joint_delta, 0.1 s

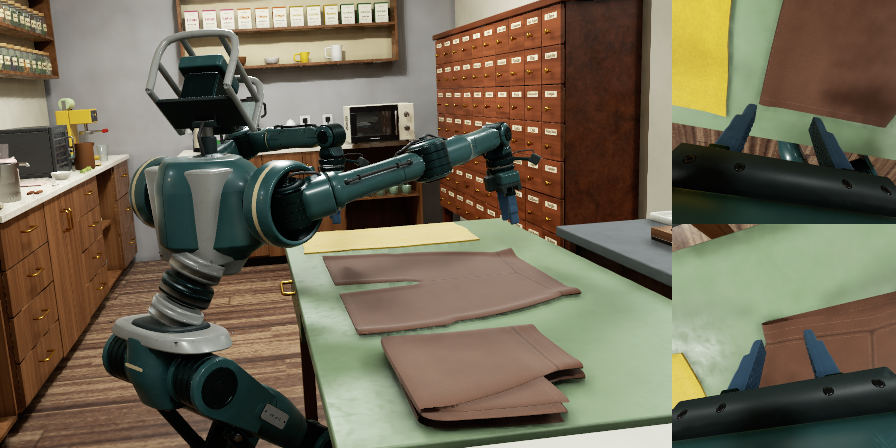R joints 106 37 -107 44 -83 88 -133, 626 -415 906, 12 -11 -99, -67 -75 0, 48. L joints 108 8 -89 94 108 -92 44, 383 -44 921, 0 1 -100, -68 -74 -1, 66. Torso joints 242. Base. Camera -943 -1254 1238, 73 66 -18, 66 -75 -6

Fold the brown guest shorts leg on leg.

R471490505486509484499498 L474512464521471539499488 B500500500
